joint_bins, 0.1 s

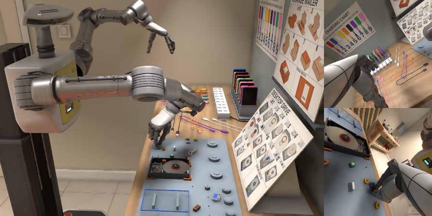R joints 95 22 -106 74 -50 95 11, 474 9 30, -18 13 -98, -72 -69 4, 0, tips 17 41 134, 18 59 136, 7 47 76, -10 44 67. L joints 61 119 -36 137 100 -65 48, 451 419 335, 0 0 -100, -100 0 0, 104, tips 9 10 133, 25 -112 135, 6 -113 135, -11 -113 131. Torso joints 643. Base. Camera 605 -1133 662, -9 92 -38, 100 9 -2

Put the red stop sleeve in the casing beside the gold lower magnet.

130 132 129 133 130 127 134 1 128 127 129 128 128 128 128 128 127 128 128 127 128 128 128 128 128 128 128 255 128 128 128 128 128 128 128 128 128 128 128 128 128 128 128 128
